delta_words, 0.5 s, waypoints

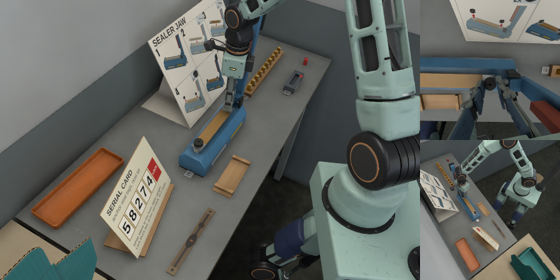R 116 728 857, 0 100 1, 21 -1 98, 25. Base. Camera 841, 6 72 69, 100 -8 0

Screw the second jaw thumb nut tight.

R right 0 cw 17 close 10 B500500500
